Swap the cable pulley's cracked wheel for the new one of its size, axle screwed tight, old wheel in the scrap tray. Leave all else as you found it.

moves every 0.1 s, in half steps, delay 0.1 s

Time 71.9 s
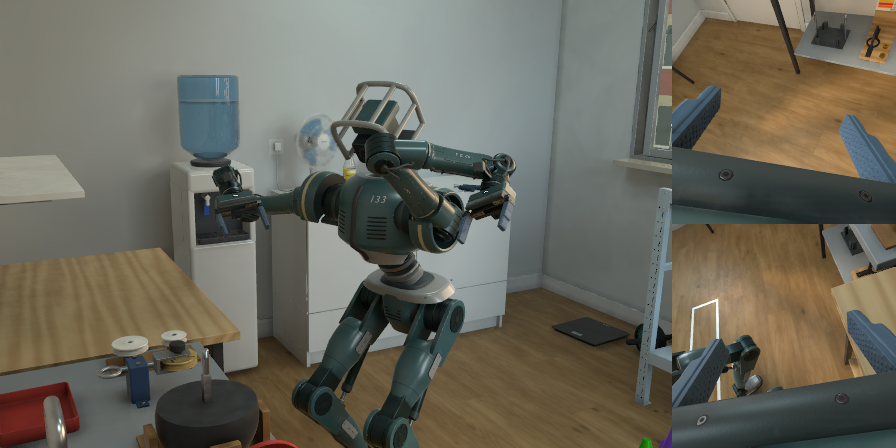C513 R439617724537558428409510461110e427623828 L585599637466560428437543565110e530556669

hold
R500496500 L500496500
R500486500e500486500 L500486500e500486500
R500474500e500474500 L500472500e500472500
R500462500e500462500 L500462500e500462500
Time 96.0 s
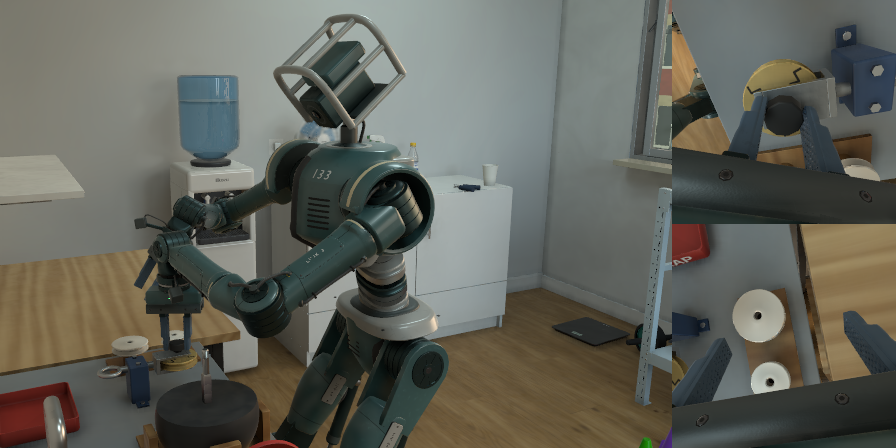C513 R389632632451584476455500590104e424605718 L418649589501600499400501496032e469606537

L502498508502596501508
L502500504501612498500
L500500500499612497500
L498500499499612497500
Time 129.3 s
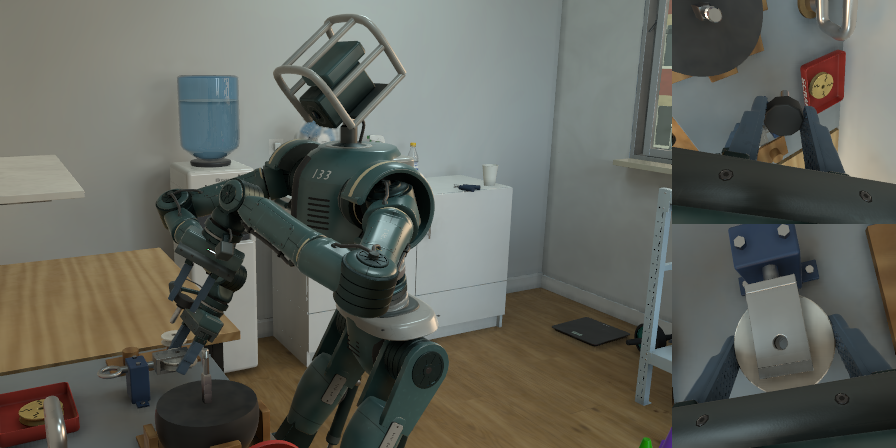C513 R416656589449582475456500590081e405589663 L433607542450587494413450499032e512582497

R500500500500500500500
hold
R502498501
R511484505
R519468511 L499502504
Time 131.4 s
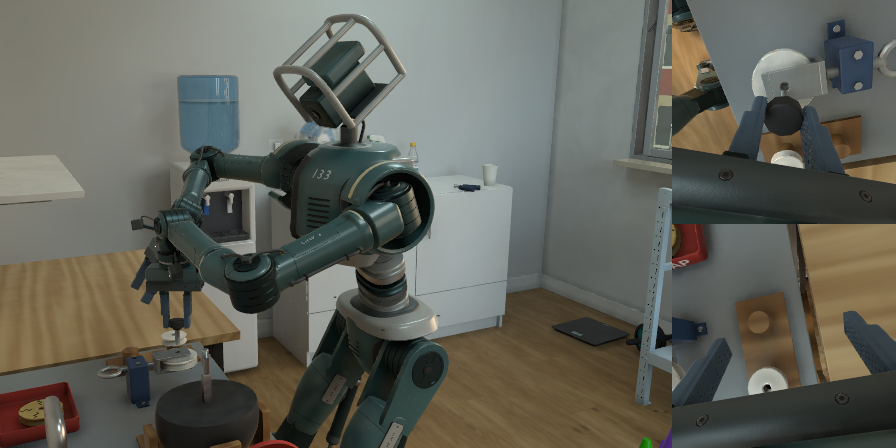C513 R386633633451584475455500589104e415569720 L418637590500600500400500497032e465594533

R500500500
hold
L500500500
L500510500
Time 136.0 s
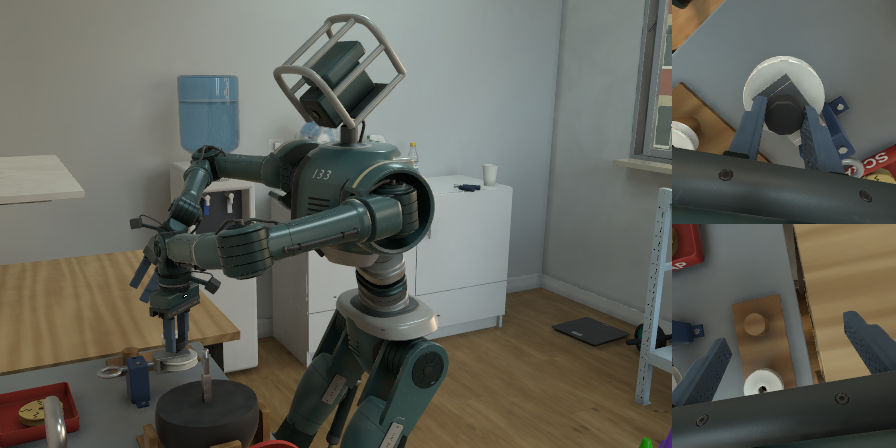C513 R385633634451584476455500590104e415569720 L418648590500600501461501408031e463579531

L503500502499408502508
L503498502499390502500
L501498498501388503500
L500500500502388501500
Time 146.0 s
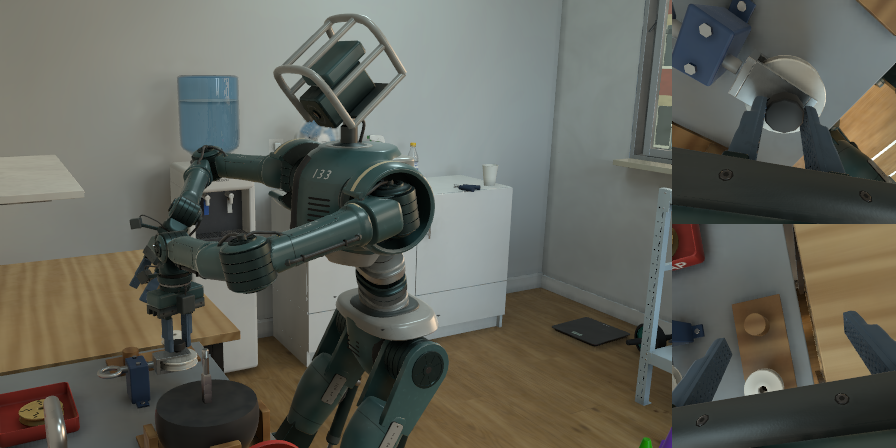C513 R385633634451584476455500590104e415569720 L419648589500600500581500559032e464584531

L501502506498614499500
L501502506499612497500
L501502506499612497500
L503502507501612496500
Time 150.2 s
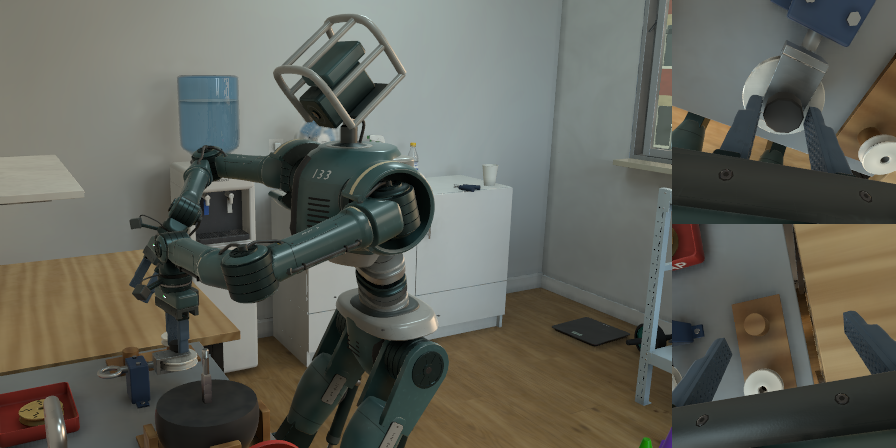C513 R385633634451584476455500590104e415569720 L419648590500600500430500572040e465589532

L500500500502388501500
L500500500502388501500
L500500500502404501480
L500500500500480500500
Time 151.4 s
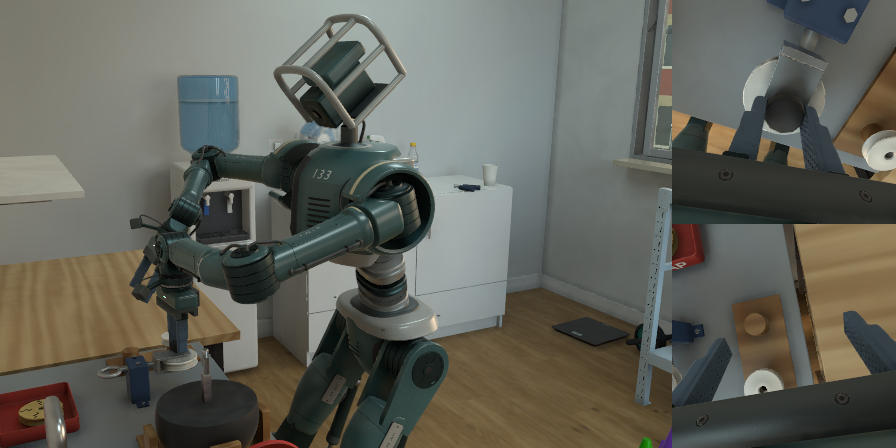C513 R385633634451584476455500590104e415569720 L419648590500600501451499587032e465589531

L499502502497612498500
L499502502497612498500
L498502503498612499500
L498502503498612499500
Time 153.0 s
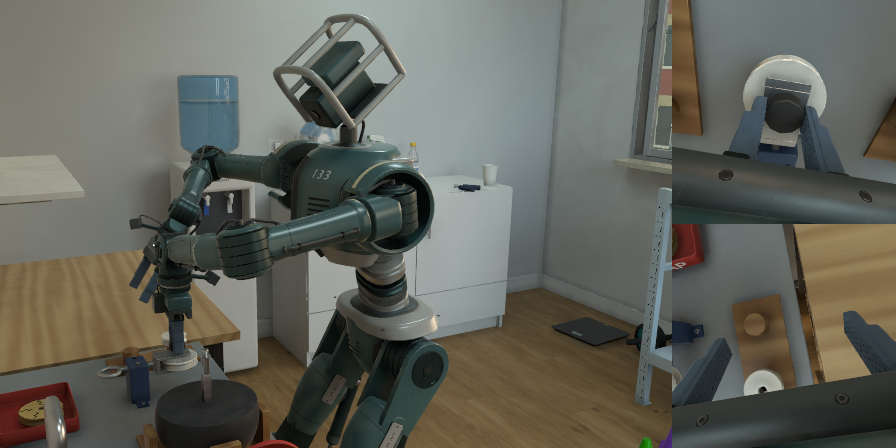C513 R385633634451584476456500590104e415569720 L418649589498600501520501402032e462578531

L506502502496604495500
L506500502498566496500
L506500502497524498500
hold
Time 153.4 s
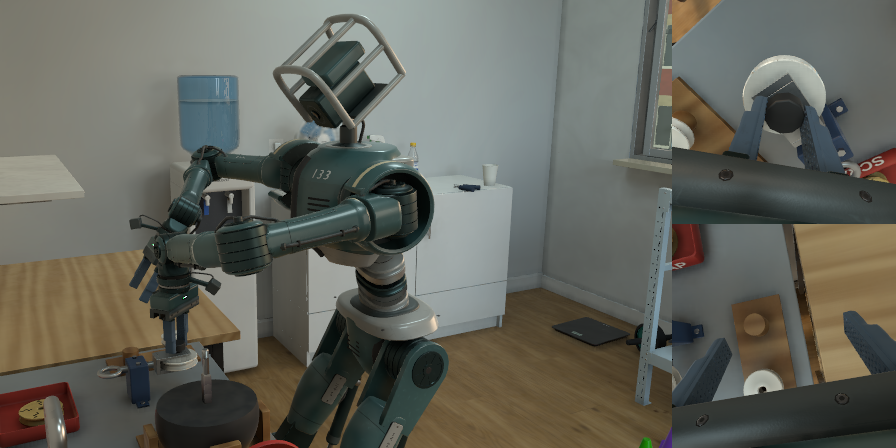C513 R385633634451584476456500590104e415569720 L418649590499600501462501407032e462577531

hold
L500500500500500500500
hold
hold
hold
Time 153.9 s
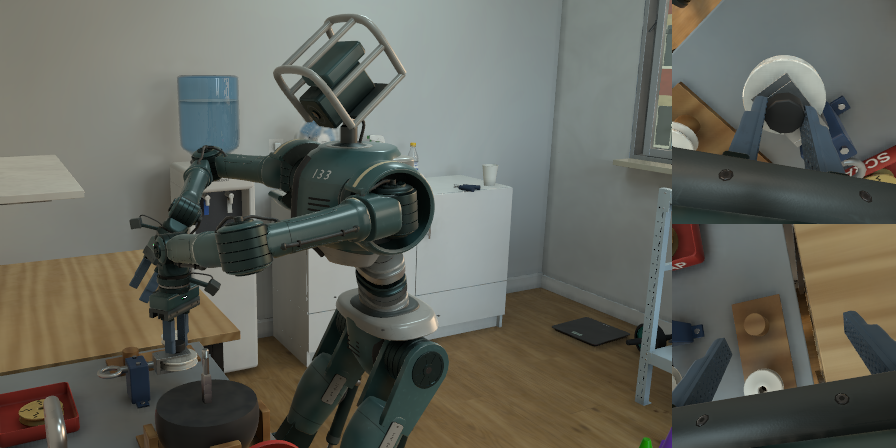C513 R385633634451584476455500590104e415569720 L418649590499600501460501408032e462577531

L504500501498454499510
L506500499498410499508
L504500501499394502500
L500500500501392503500
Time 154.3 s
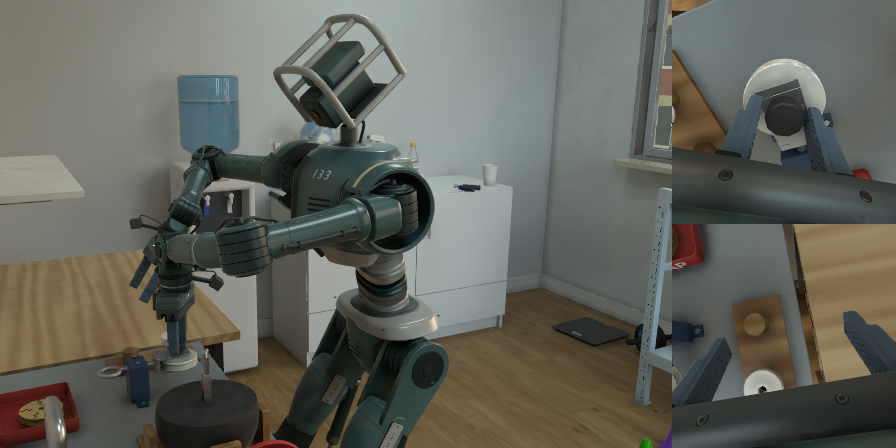C513 R385633634451584476455500590104e415569720 L419649590500600500502500400040e462578532

L500500500502392501500
L500500500502392501500
L500500500501392503500
L500500500499394502500
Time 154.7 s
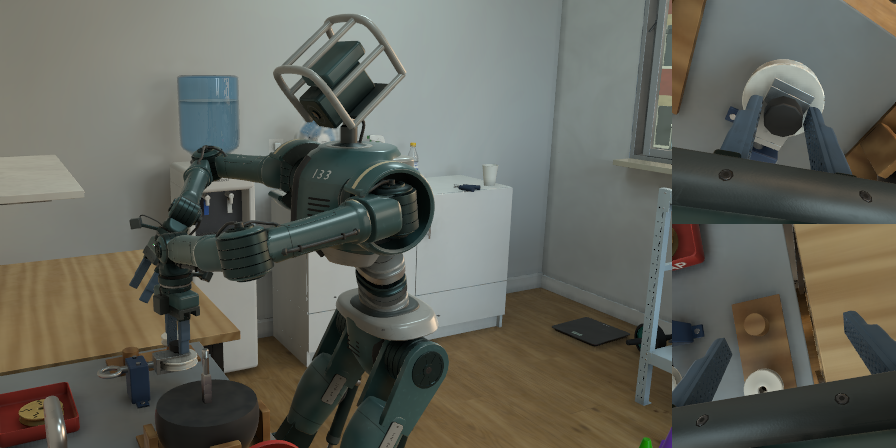C513 R385633634451584476455500590104e415569720 L419649590500600500580500440040e463580531

L500500500502392501500
L499500502502392501500
L500500500501392503500
L500500500501392503500e500502500
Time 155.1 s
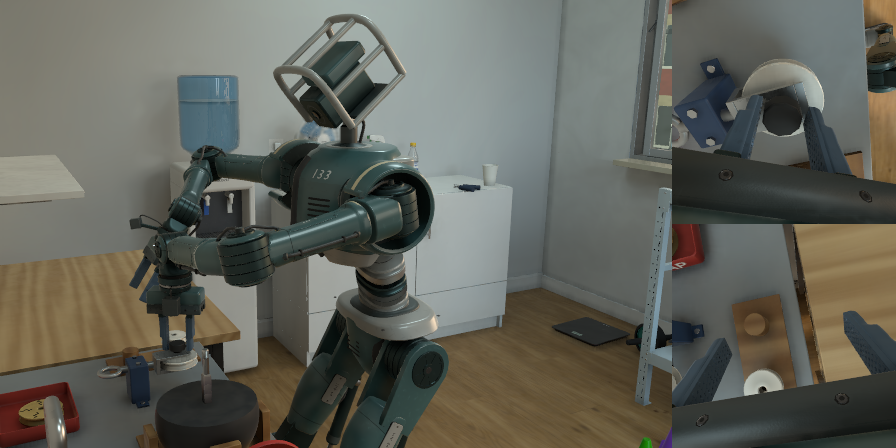C513 R385633634451584476455500590104e415569720 L419649590500600500599500516040e463582531

L500500500501392503500
L500500500502392501500
L500500500502394501500
L500500500499394502500
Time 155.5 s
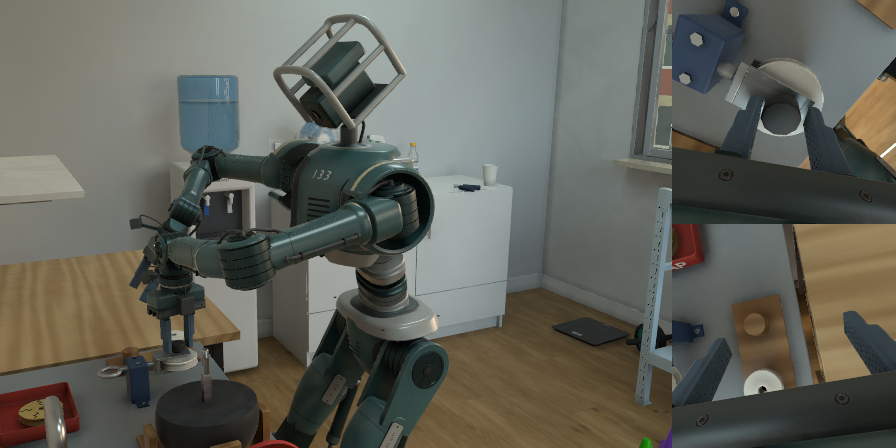C513 R385633634451584476455500590104e415570720 L419649590500600500565500576040e463583531

L500500500499392502500
L500500500501392503500
L500500500502392501500
L500500500502392501500
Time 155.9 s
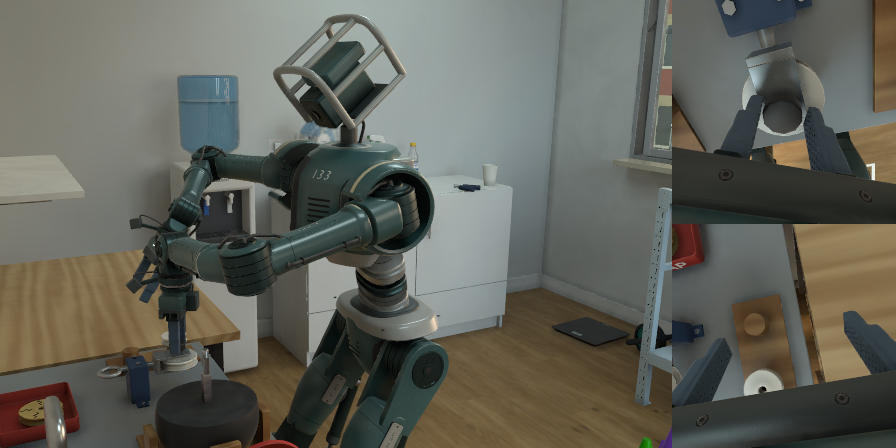C513 R385633634451584476455500590104e415570720 L419649590500600500490500600040e464586531

L499500502501392503500
L500500500501392503500
L502500501502392501500
L500500500500406500480
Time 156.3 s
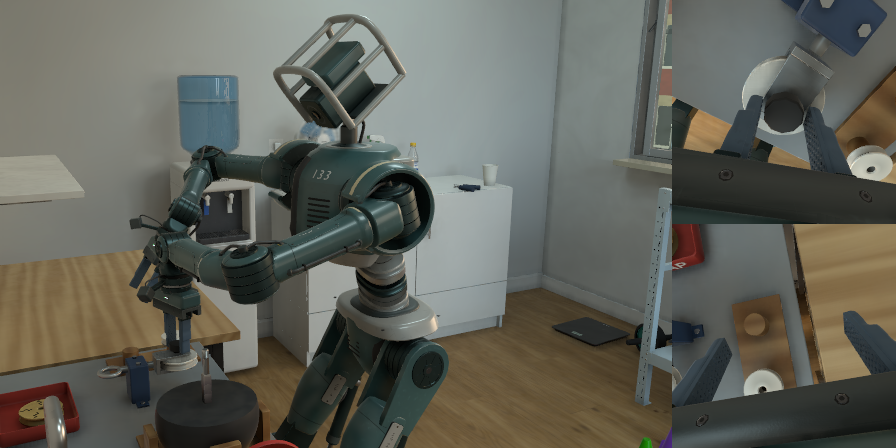C513 R385633634451584476455500590104e415570720 L419649590500600500416500554040e465590531

L500500500500480500500
L500500500498558499500
L500502500498594499500
L500502500499602497500
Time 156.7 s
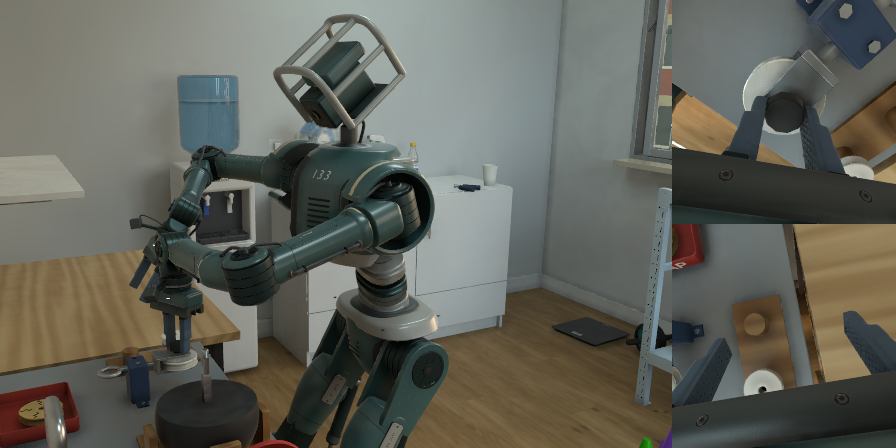C513 R385633634451584476456500590104e415570720 L419649590500600500422500563032e465590532

L500502500499604497500
L500502500498602499500
L499502502498602499500
L499502502497604498500
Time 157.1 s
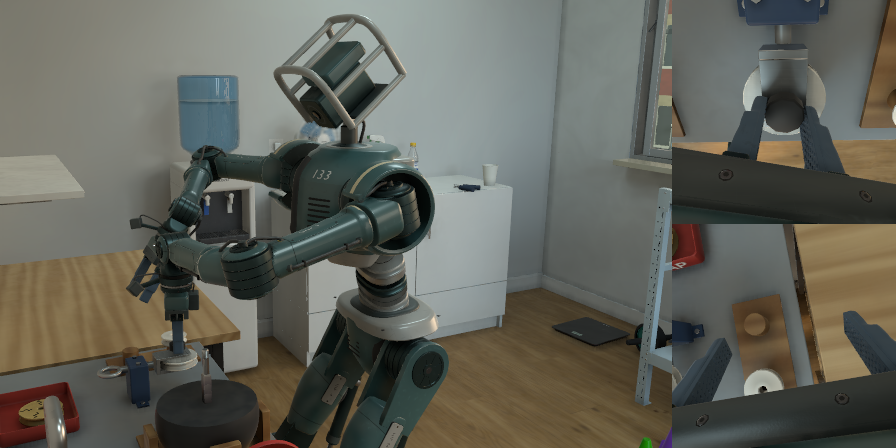C513 R385633634451584476455500590104e415570720 L419649589500600501487499599032e464587531

L499502502497604498500
L498502503498602499500
L498502503498602499500
L499502504498604499500
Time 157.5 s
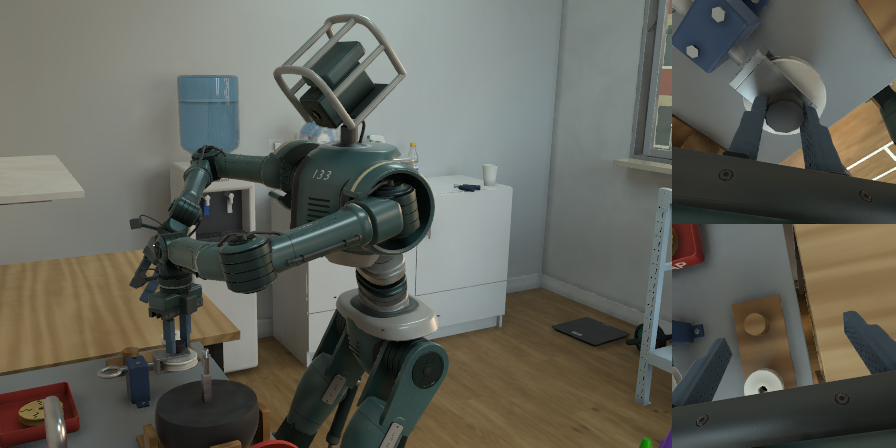C513 R385633634451584476455500590104e415570720 L419649589500600501560499580032e464584531

L499502504498602499500
L499502504500602500500
L501502506500604500500
L501502506499602497500
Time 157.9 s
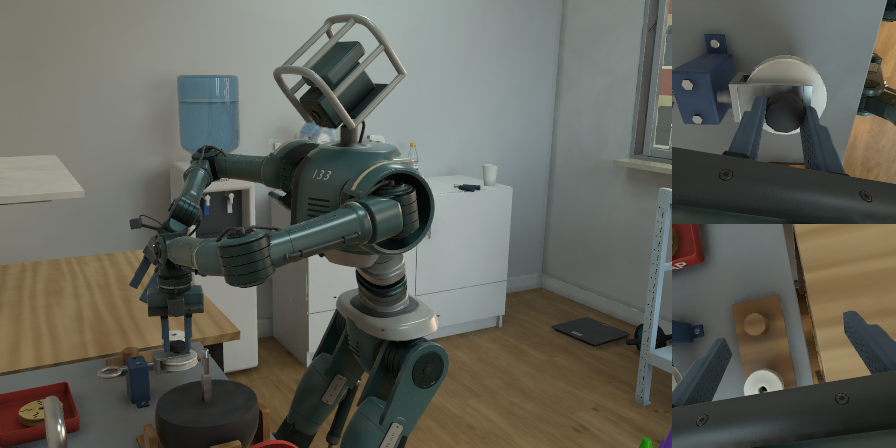C513 R385633634451584476455500590104e415570720 L418649589500600500599500516032e463582531

L503502507499602497500
L503502507499604497500
L503502507501604496500
L504502505501602496500
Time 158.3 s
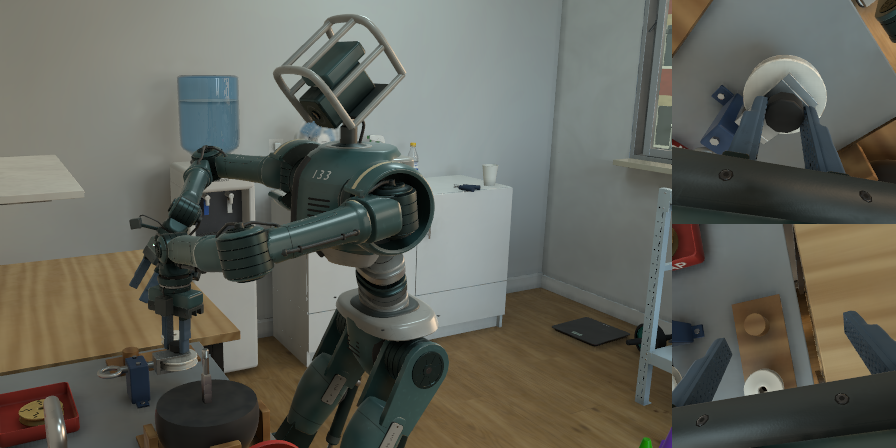C513 R385633634451584476455500590104e415570720 L418649589499600499582501443032e463580531

L506502506499602494500
L507502504499600494500
L507502504499592494500
L508502503498580496500
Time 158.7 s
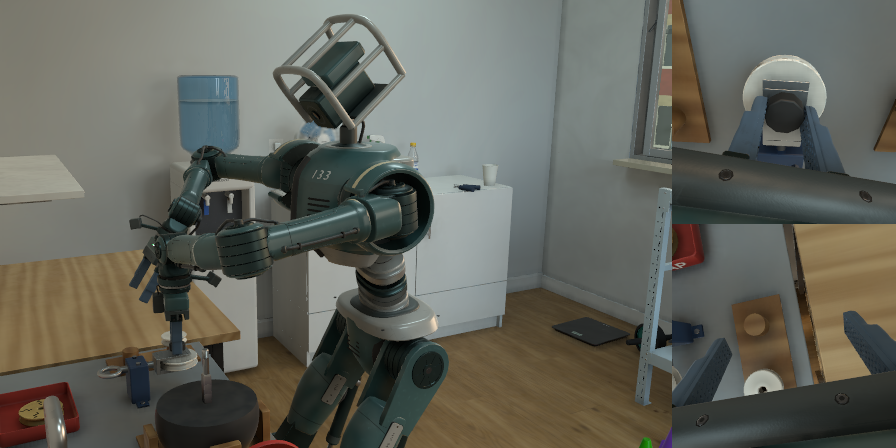C513 R385633634451584476456500590104e415570720 L418649589499600501522501403032e462578531

L506502502498570496500
L506502502498560496500
L506502502498550496500
L506502502497542498500
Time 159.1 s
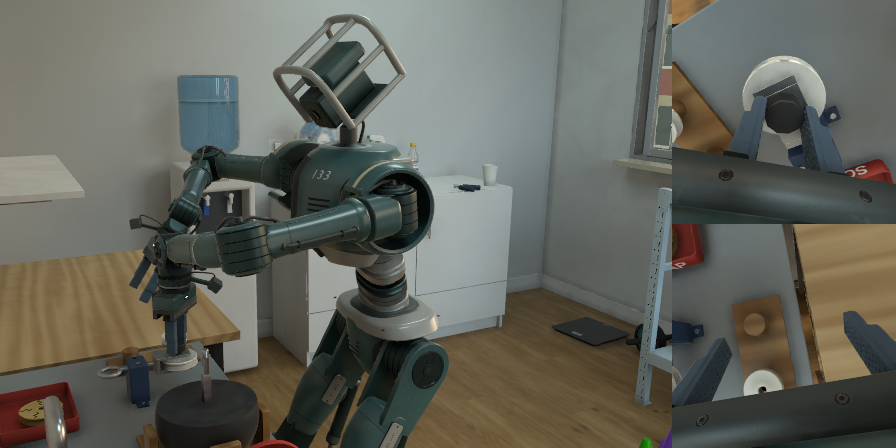C513 R385633634451584476455500590104e415570720 L418649590500600500472500404032e462577532

L504502501498526499500
hold
hold
L501502503501504498518
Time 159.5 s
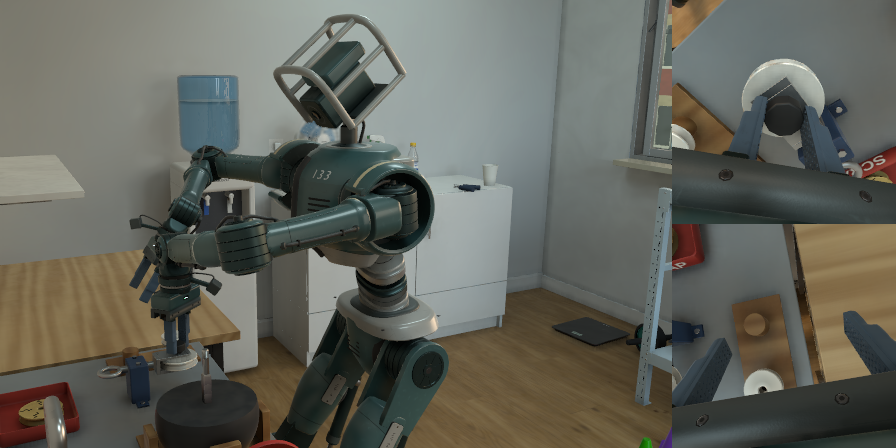C513 R385633634451584476455500590104e415570720 L418649589500600500462500407032e462577532

hold
hold
hold
L500496500500500500520
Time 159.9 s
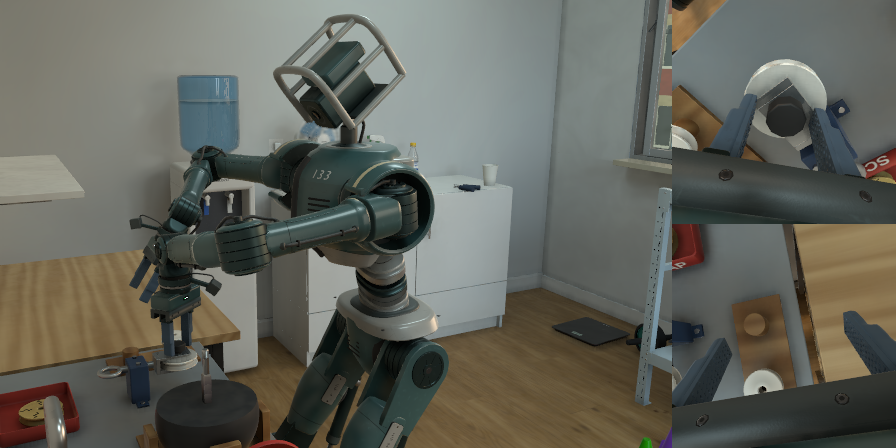C513 R385633634451584476456500590104e415570720 L419649590500600500461500408050e462577532

L500478500
L499458497499500502500
L505434486501500506500
L513420473502500511500
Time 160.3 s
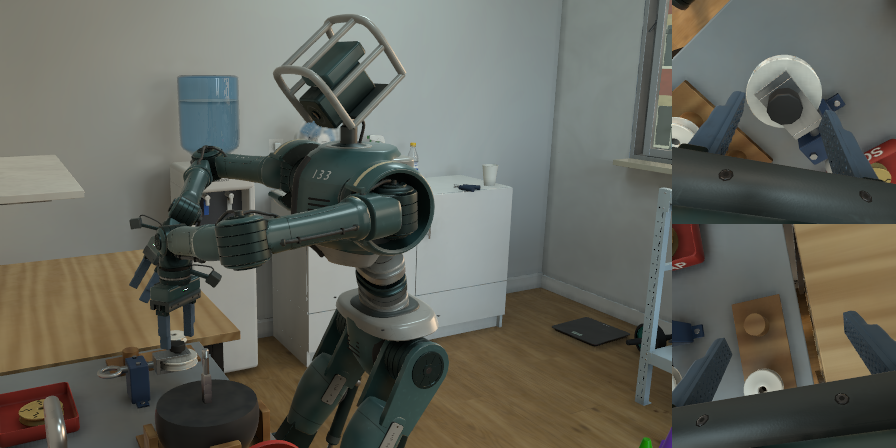C513 R385633634451584476455500590104e415570720 L419643590499600500461500408070e462575531

L520424453504500522500
L528434437504500529500
L530440431506500531500
L529446435505500528500
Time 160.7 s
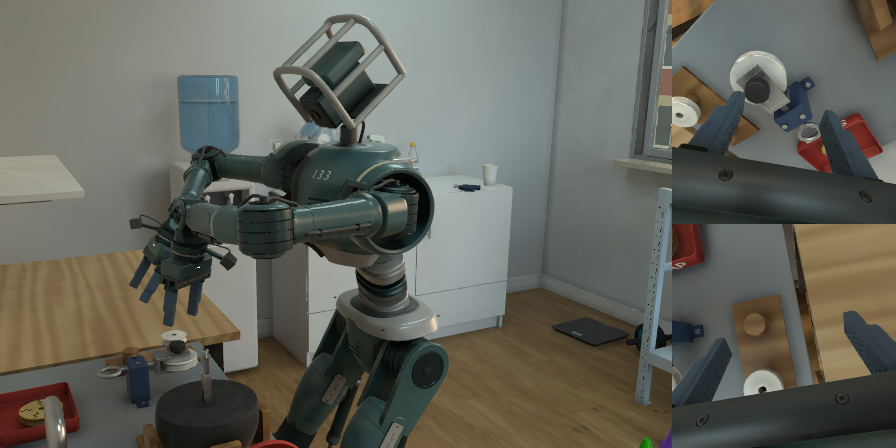C513 R385633634451584475455500590104e415570720 L424627578481598503461495408070e473566518

L524458451504500522500
L514472468502500516500
L506486484500500507500
hold
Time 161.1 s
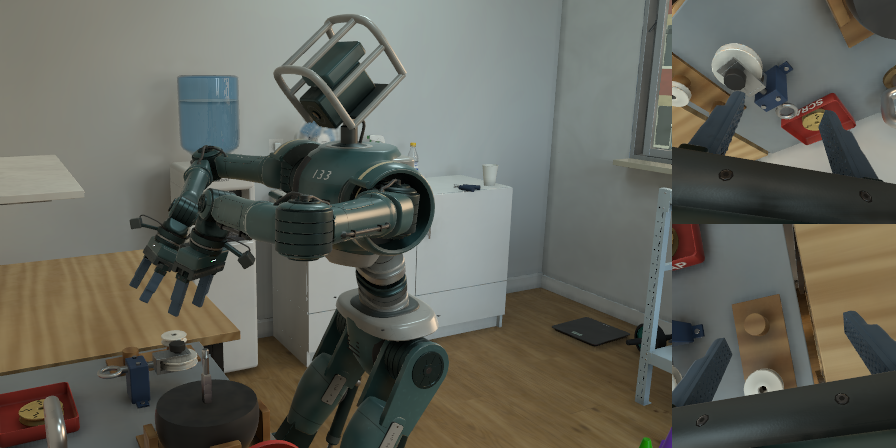C513 R385633634451584475455500590104e415570720 L428618569466594505462491408070e488563505

L500500500
hold
hold
hold
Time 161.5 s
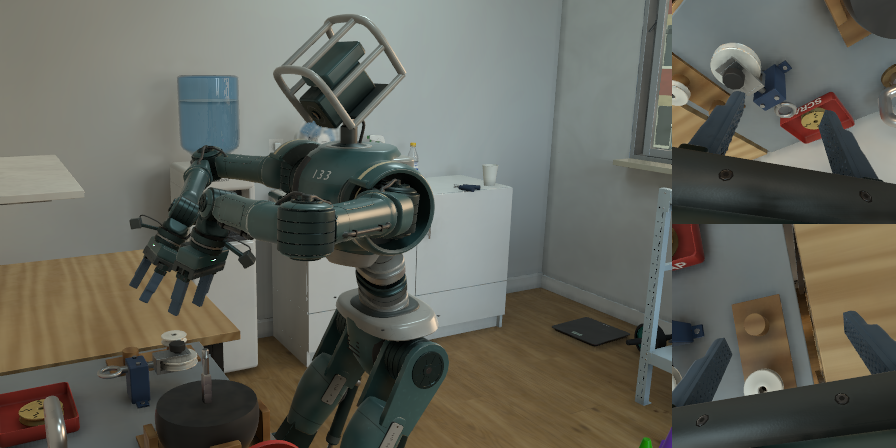C513 R385633634451584476456500590104e415570720 L428618569466594505462491408070e489563505

hold
hold
hold
hold
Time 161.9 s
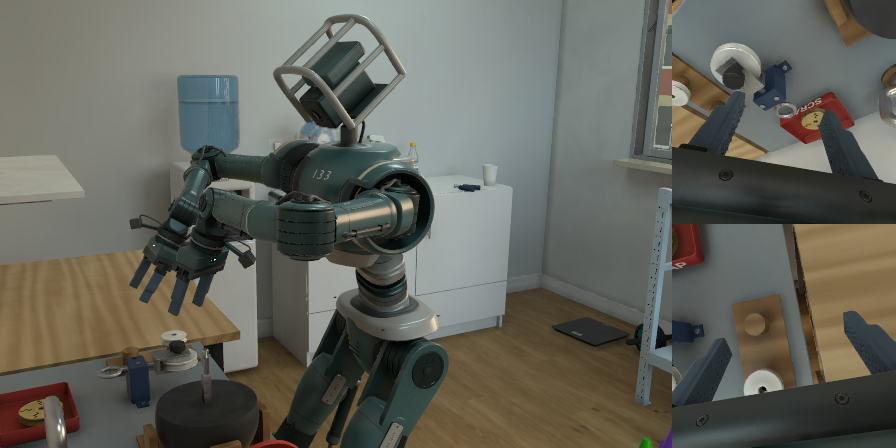C513 R385633634451584476455500590104e415570720 L428618569466594505462491408070e489563505

done
